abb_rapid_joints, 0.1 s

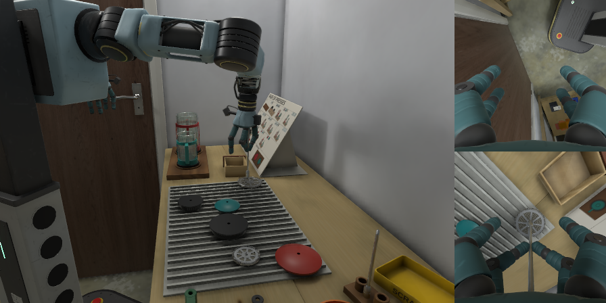R joints 56 83 -76 103 -95 69 -150, 407 -410 900, 1 8 -100, 99 -17 0, 78, tips 19 -47 131, 19 47 131, -19 9 126, -19 -8 125. L joints 83 62 -88 126 -95 89 -100, 383 202 999, 0 0 -100, -97 -26 0, 80, tips 19 48 131, 19 -48 131, -19 -48 131, -19 48 131. Torso joints 760. Base. Camera -470 -758 1201, 86 40 -32, 42 -91 -1
T_ROB_R: MoveAbsJ [56.1,83.2,-76.1,103.5,-94.6,69.4,-150.5], vmax, fine, tool0;
T_ROB_R: g_MoveTo 78.0;
T_ROB_R: Set_thumb [18.8,-47.3,131.1];
T_ROB_R: Set_index [18.6,46.9,131.3];
T_ROB_R: Set_middle [-18.6,8.5,125.6];
T_ROB_R: Set_ring [-18.6,-7.9,125.0];
T_ROB_L: MoveAbsJ [83.2,61.8,-88.2,126.2,-95.3,88.7,-100.5], vmax, fine, tool0;
T_ROB_L: g_MoveTo 79.9;
T_ROB_L: Set_thumb [19.0,48.0,131.2];
T_ROB_L: Set_index [18.6,-48.0,131.3];
T_ROB_L: Set_middle [-18.6,-48.1,131.5];
T_ROB_L: Set_ring [-18.6,48.2,131.4];
Set_torso [759.7];
Set_base [0.0,0.0,0.0];

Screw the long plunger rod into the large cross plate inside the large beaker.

T_ROB_R: MoveAbsJ [55.8,83.3,-76.3,103.2,-94.3,68.8,-150.9], vmax, fine, tool0;
T_ROB_R: g_MoveTo 78.4;
T_ROB_R: Set_thumb [18.8,-46.7,131.1];
T_ROB_R: Set_index [18.6,46.5,131.2];
T_ROB_R: Set_middle [-18.6,-4.2,118.7];
T_ROB_R: Set_ring [-18.6,4.7,118.2];
T_ROB_L: g_MoveTo 80.4;
T_ROB_L: Set_thumb [19.0,48.2,131.2];
T_ROB_L: Set_index [18.6,-48.3,131.2];
T_ROB_L: Set_middle [-18.6,-48.4,131.4];
T_ROB_L: Set_ring [-18.6,48.0,131.3];
Set_base [0.0,0.1,0.0];
